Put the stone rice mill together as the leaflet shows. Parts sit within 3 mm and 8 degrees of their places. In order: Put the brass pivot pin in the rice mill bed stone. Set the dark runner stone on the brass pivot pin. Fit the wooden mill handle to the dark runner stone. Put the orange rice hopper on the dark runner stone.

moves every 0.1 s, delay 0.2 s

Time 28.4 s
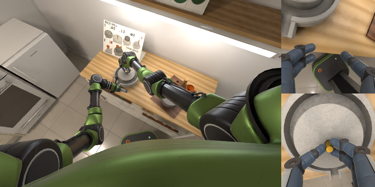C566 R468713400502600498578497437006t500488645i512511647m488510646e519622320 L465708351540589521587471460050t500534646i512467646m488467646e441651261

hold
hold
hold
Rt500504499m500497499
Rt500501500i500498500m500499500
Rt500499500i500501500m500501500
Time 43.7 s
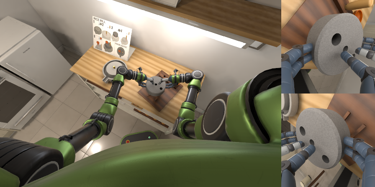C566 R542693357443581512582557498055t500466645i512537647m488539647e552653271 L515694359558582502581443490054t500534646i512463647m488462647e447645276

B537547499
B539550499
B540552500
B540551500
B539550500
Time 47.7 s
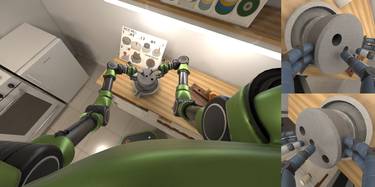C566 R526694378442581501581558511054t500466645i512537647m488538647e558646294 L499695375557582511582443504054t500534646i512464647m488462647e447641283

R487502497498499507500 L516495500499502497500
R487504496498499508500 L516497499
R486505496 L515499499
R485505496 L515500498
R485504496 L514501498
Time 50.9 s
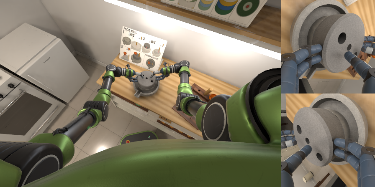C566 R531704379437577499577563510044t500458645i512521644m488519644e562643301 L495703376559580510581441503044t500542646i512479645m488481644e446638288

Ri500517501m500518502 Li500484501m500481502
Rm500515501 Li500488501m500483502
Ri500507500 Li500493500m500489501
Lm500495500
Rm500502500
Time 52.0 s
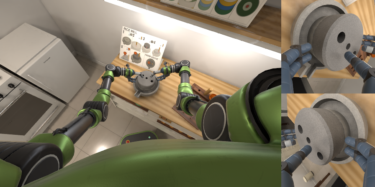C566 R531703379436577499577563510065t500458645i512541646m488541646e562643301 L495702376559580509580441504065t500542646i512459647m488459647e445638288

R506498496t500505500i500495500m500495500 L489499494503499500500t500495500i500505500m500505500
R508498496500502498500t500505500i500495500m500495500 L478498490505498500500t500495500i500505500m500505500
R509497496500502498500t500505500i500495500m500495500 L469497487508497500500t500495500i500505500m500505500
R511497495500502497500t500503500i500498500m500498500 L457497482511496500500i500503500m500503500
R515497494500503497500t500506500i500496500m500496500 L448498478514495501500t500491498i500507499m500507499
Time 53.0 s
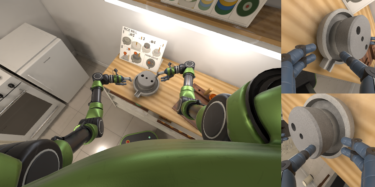C566 R543702376443582504582557504047t500468645i512532646m488532647e564646293 L470703367556576532581441497047t500532645i512468646m488468647e439649265

R569492480497513487500 L487514494
R570491480497513487500 L494510497
R570491479496513487500
R570491479496514487500
R570491480496514487500
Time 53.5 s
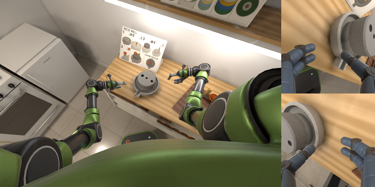C566 R570699369458590510589543487050t500466645i512533646m488533647e568649285 L462708364555574538582442495049t500534645i512467646m488467647e437650263

R570491480495513487500
R571491480495513487500
R571491480494513487500
R570491480494513487500
R569491481493513487500
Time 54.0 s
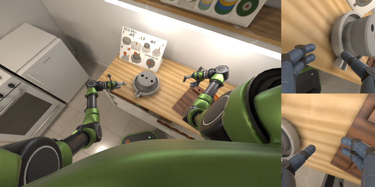C566 R600696362477597511591526468050t500466645i512533646m488533647e574648284 L462708364555574538582443495049t500534645i512467646m488467647e437650263

R568491481493513488500
R561492483493512490500
R553493485494510491500
R538494489496507493500
R524496492497505495500
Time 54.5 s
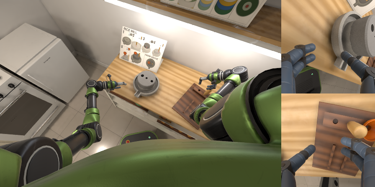C566 R627693354493600504586508450050t500466645i512533646m488533647e583645286 L462708364555574538582443495049t500534645i512467646m488467647e437650263

R514497495
R509498496499502498500
R507498497
R506498497499501499500
R506498497499501499500
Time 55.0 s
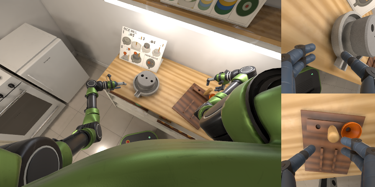C566 R636692352499600501583501445050t500466645i512533646m488533647e586643286 L462708364555574538582443495049t500534645i512467646m488467647e437650263

R506498497499501499500
hold
R502498498
hold
hold
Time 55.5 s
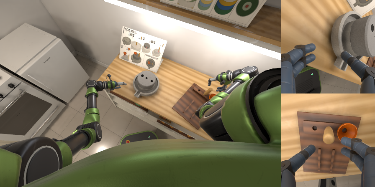C566 R639692351500600500583500444050t500466645i512533646m488533647e587643287 L462708364555574538582443495049t500534645i512467646m488467647e437650263

hold
hold
hold
L500500500
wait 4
R499506500t500505500i500495500m500495500
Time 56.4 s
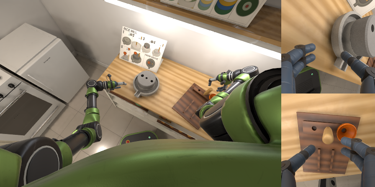C566 R639692351500600500583500444050t500466645i512533646m488533647e587643287 L462709364555574538582443495049t500534645i512467646m488467647e437650264

R499513500
R499525501500501500500i500495500
R499533501t500503500m500497500
R499536500t500500501i500500501m500499500
R499533499t500501500i500499500
R499525499
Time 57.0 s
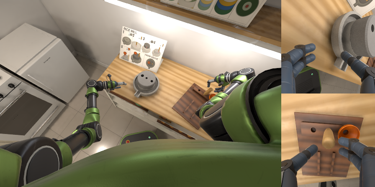C566 R639700352500600499582500443039t500471645i512528646m488528647e587642287 L462709364555574538582443495049t500534645i512467646m488467647e437650264

R499518499501500499500i500499500
R499510499
hold
hold
Rt500504500i500495500m500496500
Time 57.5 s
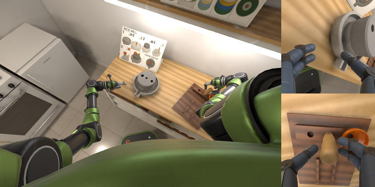C566 R639709352500600500582500443038t500472645i512527647m488528647e587642287 L462709364555574538582443495049t500534645i512467646m488467647e437650264

Rt500505500i500494500m500495500
Rt500505500i500494500m500495500
Rt500505500i500494500m500495500
Rt500505500i500494500m500495500
Rt500505500i500494500m500495500
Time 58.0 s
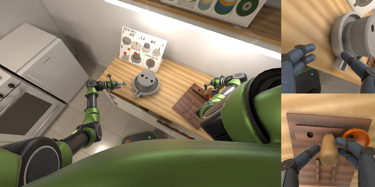C566 R639709352500600500582500443029t500476645i512522647m488523647e587642287 L462709364555574538582443495049t500534645i512467646m488467647e437650264

Rt500499500i500499499m500495500
Rt500503499i500497499m500498500
Rt500507498i500495498m500497499
hold
Rt500505499i500496499m500498499
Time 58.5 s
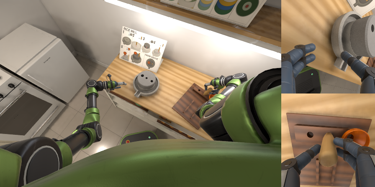C566 R639709352500600500582500443023t500478646i512518647m488519647e587642287 L462709364555574538582443495049t500534645i512467646m488467647e437650264

hold
Rm500497499
Rt500504498
hold
Rt500505498
hold
R499495499m500496499
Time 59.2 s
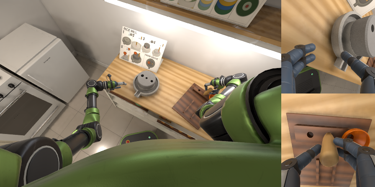C566 R639709352500600500582500443022t500480645i512519647m488520647e587642287 L462709364555574538582443495049t500534645i512467646m488467647e437650264

R499489499
R499478499i500495498m500496498
R498466500
R494457503500499500500
R487453509
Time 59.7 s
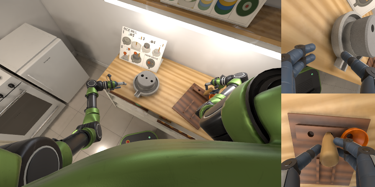C566 R639706352500600500582500443022t500480645i512518647m488520646e586643287 L462709364555575538582443495049t500534645i512467646m488467647e437650264

R478458516500497500500
R468466525500496500500
R458476530500495500500t500506498m500496499
R448482531500494501500
R440486528500494501500
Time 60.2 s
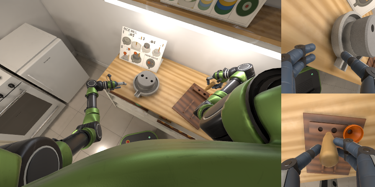C566 R632690358501600500584499446022t500480645i512518647m488520646e583643290 L462709364555574538582443495049t500534645i512467646m488467647e437650264

R435488522500493501500
R432488517500493500500 L499499498
R431488512500493500500
R431488508500493500500
R431488505500493501500
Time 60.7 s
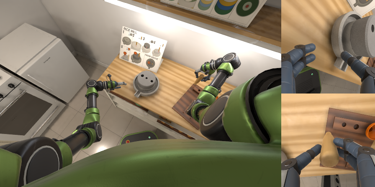C566 R607684369501600500589499454022t500480645i512519647m488520646e573646290 L462709364555575538582443495049t500534645i512467646m488467647e437650263

R430489503500493501500
R430489501500493501500
R430489500500493501500
R430488499500493501500
R430488499500493501500
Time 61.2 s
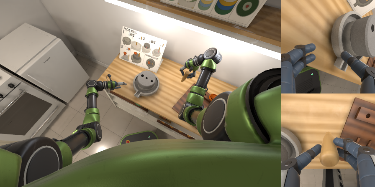C566 R579680371501600500593499463022t500480645i512519647m488520646e563649287 L462709364555575538582443495049t500534645i512467646m488467647e437650263

R430488498500493501500
R430489498500493501500
R430489499501493501500
R431490499501493500500
R433493499500493500500
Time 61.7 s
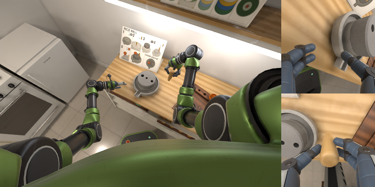C566 R551676371500600499596499472022t500480645i512519647m488520646e556650286 L462709364555574538582443495049t500534645i512467646m488467647e437650263

R440499499500494501500
R450507499500495501500
R465512498500496501500
R479514498
R490511499
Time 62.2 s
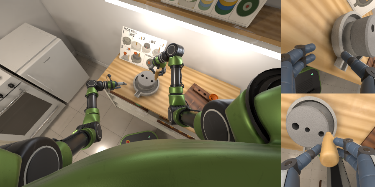C566 R527675371501600500598499480022t500480645i512519647m488520646e550650287 L462709364555574538582443495049t500534645i512467646m488467647e438650263

hold
hold
hold
hold
hold
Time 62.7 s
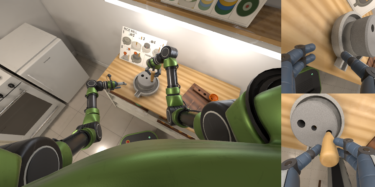C566 R523679371500600500598500482022t500480645i512519647m488520646e549650286 L462709364555574538582443495049t500534645i512467646m488467647e437650263

hold
R501500499
hold
R501500499
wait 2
R501500499501500500500
R501502498501500499500
R501504498502500499500
R501506498501500499500
R500506498
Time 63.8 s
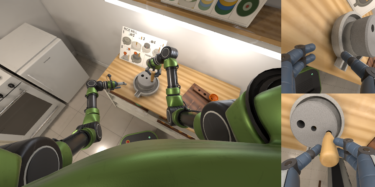C566 R523680371501600500598500482022t500480645i512519647m488520646e550650285 L462709364555574538582442495049t500534645i512467646m488467647e437650263

R500506499
R500506499
R500506499
R500506499
R500506499
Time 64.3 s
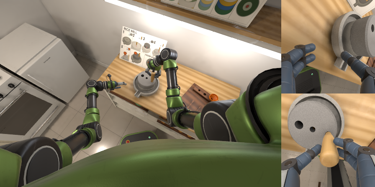C566 R524682371501600501598499482022t500480645i512519647m488520646e550650285 L462709364555574538582443495049t500534645i512467646m488467647e437650263

R500506499
R500506499
R500506499
R500506499
R500506499
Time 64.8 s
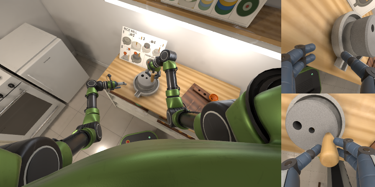C566 R523685371501600501598499482022t500480645i512519647m488520646e550650284 L462709364555574538582443495049t500534645i512467646m488467647e437650263

R500506499
R501506499
R501506499
R500504499
R500502499
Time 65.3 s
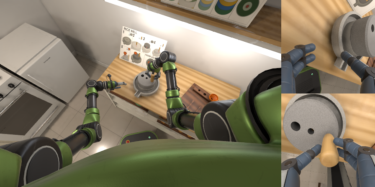C566 R524688371501600501598499482022t500480645i512519647m488520646e550651283 L462709364555574538582443495049t500534645i512467646m488467647e437650263

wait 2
Rt500503499i500497499m500497499
Rt500499500i500499500m500499500
Rt500498500i500502500m500502500
Rt500497500i500503500m500503500
Rt500497500i500504500m500505500
Rt500494500i500508500m500507500
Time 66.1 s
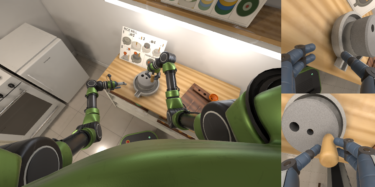C566 R524689371501600501598499482026t500478645i512520647m488521646e550651283 L462709364555574538582442495049t500534645i512467646m488467647e437650263

Rm500505500
hold
Rt500498500
Rm500501500
hold
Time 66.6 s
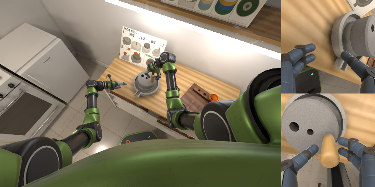C566 R524689371501600501598499482039t500472645i512528647m488527646e550651283 L462709364555574538582442495049t500534645i512467646m488467647e437650263

hold
R500493499
R500486499t500495500i500505500m500505500
R500474499t500487500i500513500m500513500
R500465498t500479500i500520500m500521500
R502460496t500481500i500518500m500519500
R506461493500502500500t500488500m500512500
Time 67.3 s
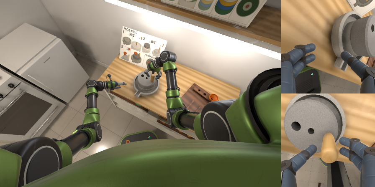C566 R524684371501600501598499482055t500463645i512536647m488535647e550650284 L462709364555574538582442495049t500534645i512467646m488467647e437650263

R513470486500504500500
R521482479500507500500
R533496470500510500500
R543507464500513500500i500501500
R552514463499515500500
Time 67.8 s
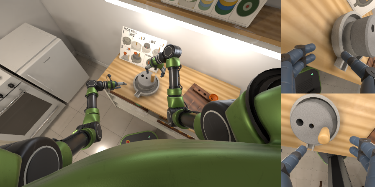C566 R528672367501600502597499477085t500448645i512550647m488551647e551651281 L462709364555574538582442495049t500534645i512467646m488467647e438650263

R558518465499516500500
R563519470499517500500
R565520475500518499500
R567520479500519499500
R568520483500519499500
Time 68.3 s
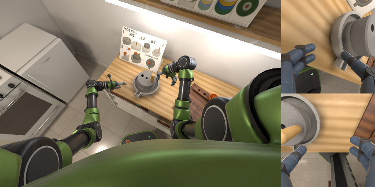C566 R550678354500600501590500457086t500448645i512551647m488551647e554654265 L462709364555574538582442495049t500534645i512467646m488467647e437650264

R570521486500518499500
R570521488500518499500
R571521490500518499500
R571520491500518499500
R571520492500518499500
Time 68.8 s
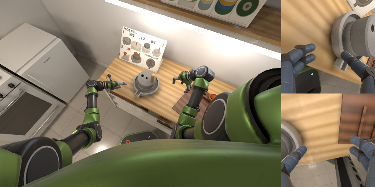C566 R575686348500600501578500437086t500448645i512551647m488551647e554654261 L462709364555574538582442495049t500534645i512467646m488467647e437650264

R571520492500518499500
R571520493500518499500
R571520493500518499500
R572520492500518499500
R572519492500519499500
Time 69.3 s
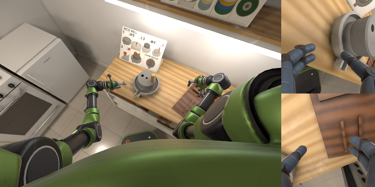C566 R606695345500600500557500418086t500448645i512551647m488551647e560653267 L462709364555574538582443495049t500534645i512467646m488467647e437650264

R571519492500519499500
R569519493500518499500
R563517493500516499500
R555515494500514499500
R542511495500511499500
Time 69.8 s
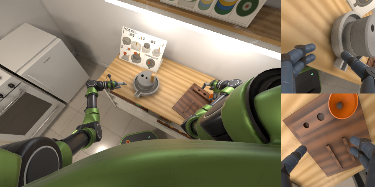C566 R634703342500600500535500406086t500448645i512551647m488551647e573650274 L462709364555574538582443495049t500534645i512467646m488467647e437650264

R529507496500507499500
R518504497500505499500
R511502498
R508501499
R506500499500502500500
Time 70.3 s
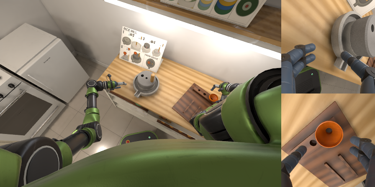C566 R649708341500600500522500403086t500448645i512551647m488551647e580648277 L462709364555574538582443495049t500534645i512467646m488467647e437650264

R504500499
hold
hold
hold
hold
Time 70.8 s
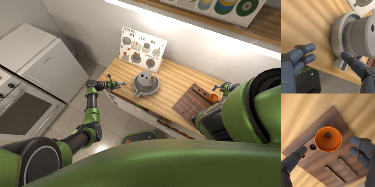C566 R651708341500600500520500402086t500448645i512551647m488551647e582647277 L462709364555575538582443495049t500534645i512467646m488467647e437650264

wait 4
R498505499t500502500m500499500
R498511499t500506500i500497500m500497500
R498519499501500500500t500504500
R499522499t500503500i500498500
R499520499t500506500i500495500m500495500
